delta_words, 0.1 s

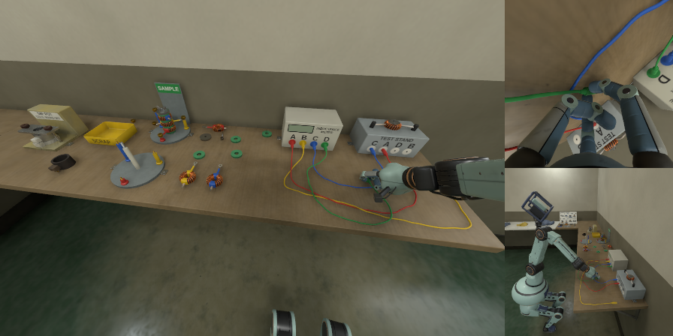R 409 449 395, -10 76 64, -13 -65 75, 18, tips 0 27 100, 10 3 142, -12 4 143. Base. Camera 1279, 0 70 71, 100 0 0

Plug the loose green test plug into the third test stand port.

R right 4 up 14 away 1 close 15t500500500i486498492m515498492 B500500500
